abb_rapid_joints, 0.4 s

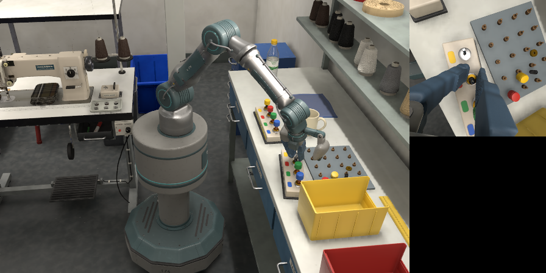R joints 36 33 91 25 60 67, 554 -269 69, 19 31 -93, 89 -46 3, 19. Torso joints 14. Camera 357 -1580 1025, -10 82 -56, 99 12 0
MoveAbsJ [36.1,32.8,91.4,25.1,59.9,67.4], vmax, fine, tool0;
g_MoveTo 18.7;
Set_torso [14.0];

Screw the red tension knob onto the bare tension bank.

MoveAbsJ [36.0,31.7,89.2,24.0,63.2,67.8], vmax, fine, tool0;
